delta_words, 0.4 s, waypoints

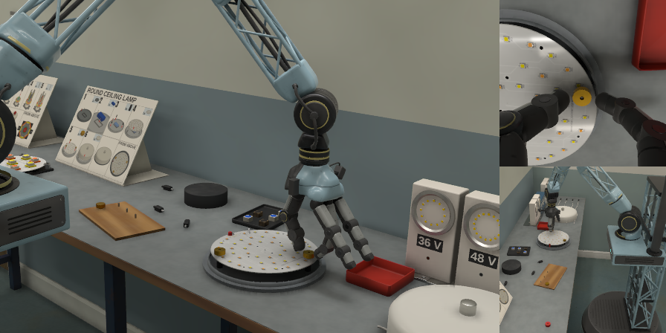R 135 503 1211, 0 100 0, 70 0 -72, 30, tips 0 -28 176, 30 121 161, 0 25 178, -30 123 159. Camera 570, 1 27 96, 100 -2 0

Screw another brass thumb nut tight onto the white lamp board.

R right 1 away 2 ccw 48t500500500i500503497m500499500r500501499
